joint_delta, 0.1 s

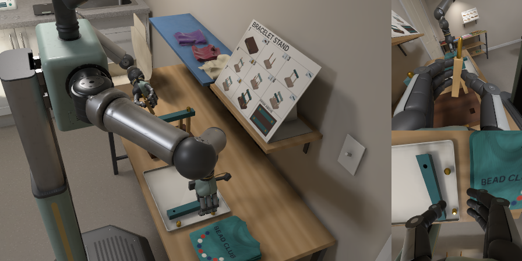R joints 91 65 -122 120 -62 -15 -128, 379 -332 102, 0 -1 -100, -1 -100 0, 40, tips 0 -30 145, 23 28 147, 0 28 146, -23 28 147. L joints 24 77 -68 105 -19 61 98, 341 200 214, -5 -100 -6, -93 6 -36, 10, tips 0 15 144, 23 -13 146, 0 -13 146, -23 -13 146. Torso joints 845. Base. Camera -17 -1105 1113, 33 72 -61, 92 -39 3

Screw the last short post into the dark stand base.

R500500500500500500500499t500500500i500500500m500500500r500500500 L468488508486528496558490t500478490i500513495m500513495r500512495 B500500500
